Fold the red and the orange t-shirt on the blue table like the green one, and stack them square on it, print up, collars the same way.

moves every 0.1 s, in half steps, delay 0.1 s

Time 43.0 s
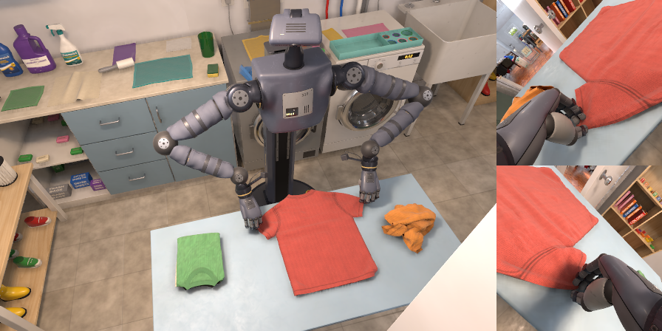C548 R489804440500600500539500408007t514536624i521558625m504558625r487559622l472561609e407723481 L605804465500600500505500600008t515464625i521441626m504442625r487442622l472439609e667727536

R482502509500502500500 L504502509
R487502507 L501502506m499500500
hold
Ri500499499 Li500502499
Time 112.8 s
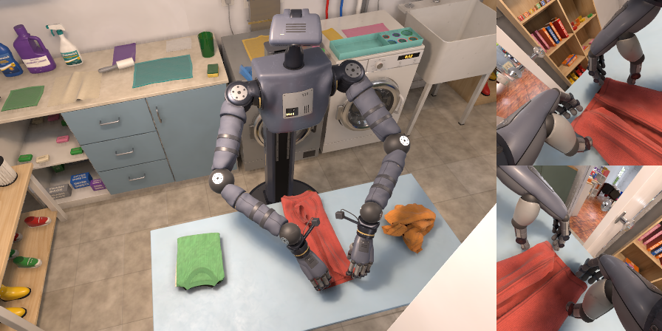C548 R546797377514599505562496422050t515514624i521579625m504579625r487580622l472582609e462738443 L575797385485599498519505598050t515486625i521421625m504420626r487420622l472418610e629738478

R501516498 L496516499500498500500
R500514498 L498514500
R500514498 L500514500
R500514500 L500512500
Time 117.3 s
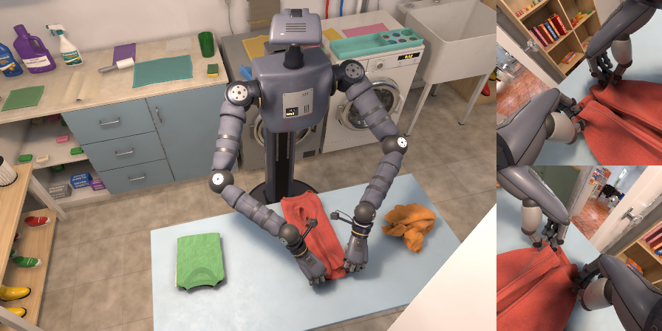C548 R546803381514599505563495423000t517544621i521558625m504558624r487554622l472556609e461741444 L573804389486599498517505598000t516454621i522441625m504444624r487447622l473445609e628742480

Ri498483493m501491497
Rt501522489r500498500l501499500
hold
Rt502522489i499482493
hold
R497502503 L500498500
R497494505500502500500 L499490502500502500500
R497486505t502523489 L499482504498504500500
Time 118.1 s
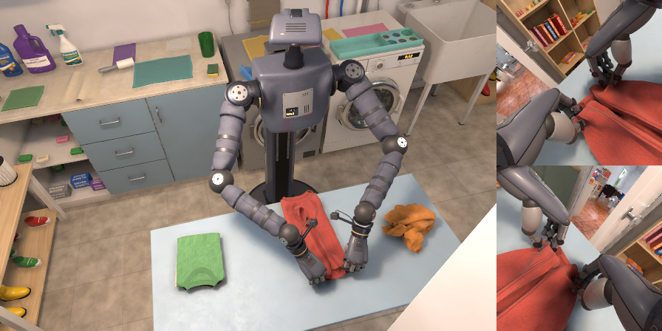C548 R546803381514599505563495423000t517544622i520558626m504558625r487552622l473554609e461741444 L573804389486599498517504598000t516454621i522441625m504444624r487448622l473446609e628742480

R498480507500504498500l500499500 L499476504498506500500
R498476509498504499500m500491496 L500476506498506500500
R498476509 L498476509498504500500
R497476511498502499500 L499478511496502501500
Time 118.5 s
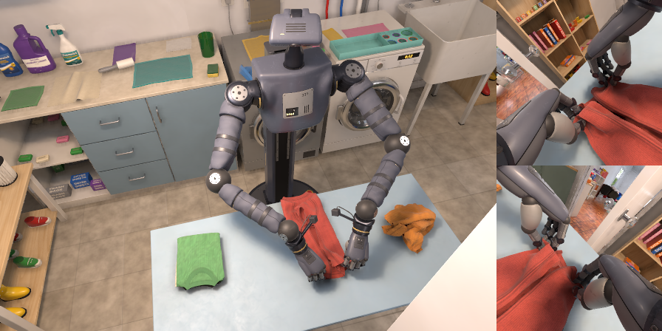C548 R545799383515599503561494421000t516544622i520559626m504558625r487552622l473553609e457740445 L573799390485599497521506598000t516454621i522441625m504444624r487448622l473446609e632740481

R497474513i500481492 L497474513
R496474517497500497500r500499499 L496474517496500501500
R495470520 L495472520494500501500t503480490
R494470524497500497500t501523488 L492472525494500501500
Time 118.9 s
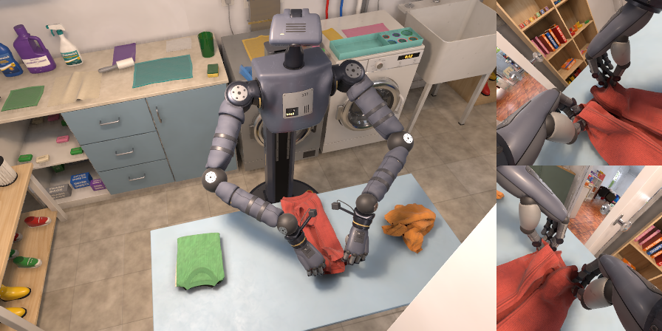C548 R544793386516599501560491421000t518544622i524558626m504558625r487551621l473553609e453739446 L572793393485599494522509597000t516454621i522441625m504444624r487448622l473446609e635739483

R492470527495500495500m501490496 L492470527494500501500
R491472529495500495500 L493470529494500501500
R491472529495500497500 L493472531494500501500
R491474531495500497500 L491474531496502501500e520494513
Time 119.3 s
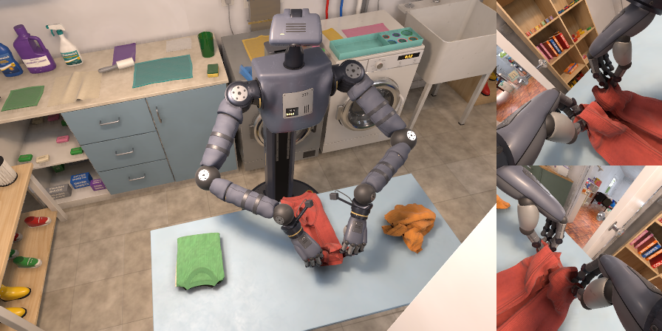C548 R543788390519598498560487421000t518544622i524558626m504558626r487551621l473553609e448739448 L571787398484598490521514597000t516454621i522441625m504444624r487448622l473446609e639740486

R491476531495500497500t501524488 L491476531496502501500e518496514
R491480529497500497500 L491480531496500501500e517500516
R493482531497498497500 L493484531496500501500e515502517
R492484533497498497500l500499500 L491484531496500501500e515502517
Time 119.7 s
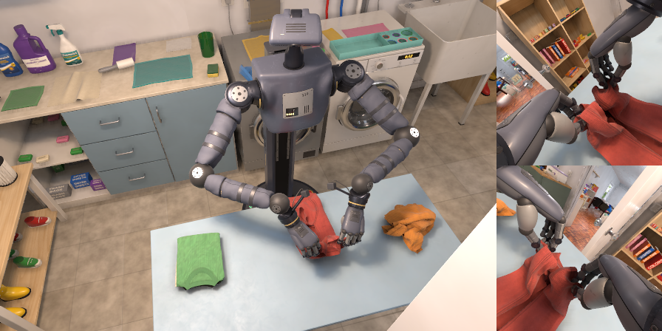C548 R541782398522597494559482422000t518544622i524558626m504558626r487551621l473553609e441739452 L569782406483598486522518596000t516454621i522441625m504444624r487448622l473446609e643739490

R492484533 L492484533496500501500
R490484534498500499500 L492484533496500501500
R491486537497500497500 L492486535496502501500
R491488537497498497500 L490488535496502501500
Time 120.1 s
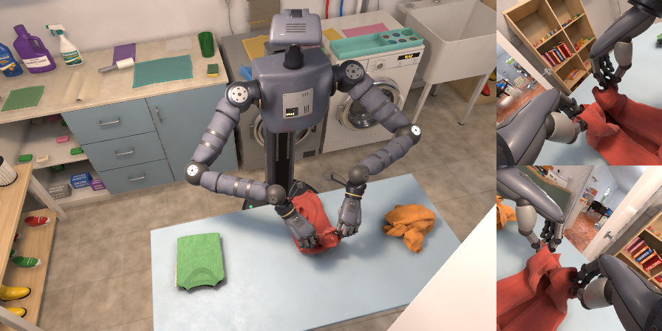C548 R539779404523597493560480422000t518544622i524558626m504558626r487551621l473552609e437739454 L567779412482597483522520595000t516454621i522441625m504444624r487448622l473446609e645740493

R491490537498498499500 L490488535496502501500
R491492537498498499500e479494514 L491492537
R490494535 L491496537498502500500
R490496535498498499500 L490498535
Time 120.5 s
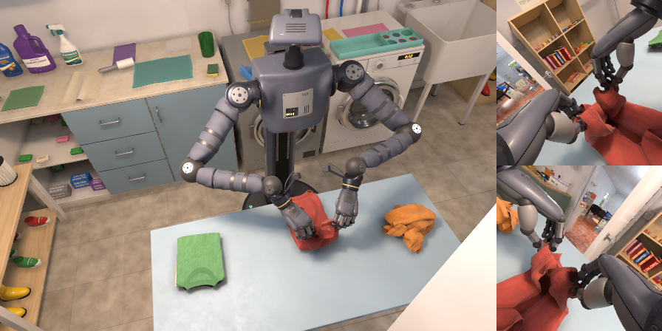C548 R537776413525596491560477424000t518544622i524558626m504558626r487551621l473552609e431738458 L565776420481596481523523595000t516454621i522441625m504444624r487448622l473446609e647742498

R491502537 L491500537498502500500
R489504538498498499500 L491504537
R490506540 L491506539499502502500
R491508539498498499500 L490510540496502501500
